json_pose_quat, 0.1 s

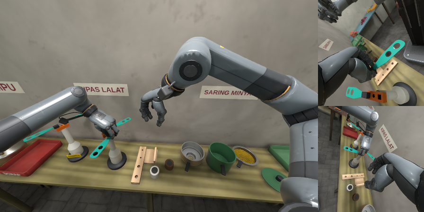R 428 -83 466, 0 0 -100, 83 56 -1, 33, tips 17 22 123, 26 72 124, 6 72 124, -13 40 66. L 573 110 300, 10 -12 -99, 54 84 -5, 8, tips 17 -35 122, 25 -61 124, 6 -59 124, -14 -43 56. Base. Camera 137 -24 696, 83 -23 -51, -26 -96 0
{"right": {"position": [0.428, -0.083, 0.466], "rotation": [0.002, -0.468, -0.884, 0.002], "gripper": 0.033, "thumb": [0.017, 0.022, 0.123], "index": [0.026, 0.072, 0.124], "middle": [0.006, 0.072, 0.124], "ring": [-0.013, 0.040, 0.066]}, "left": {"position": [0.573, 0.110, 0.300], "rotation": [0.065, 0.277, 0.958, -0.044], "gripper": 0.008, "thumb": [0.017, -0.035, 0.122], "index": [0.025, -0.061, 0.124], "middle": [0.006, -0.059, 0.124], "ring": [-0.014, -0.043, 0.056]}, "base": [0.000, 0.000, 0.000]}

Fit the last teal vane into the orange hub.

{"right": {"gripper": 0.034, "index": [0.025, 0.072, 0.124]}, "left": {"position": [0.586, 0.131, 0.317], "rotation": [0.057, 0.352, 0.933, -0.044], "gripper": 0.000, "thumb": [0.020, -0.062, 0.111], "index": [0.024, -0.046, 0.119], "middle": [0.006, -0.045, 0.118], "ring": [-0.013, -0.043, 0.056]}}
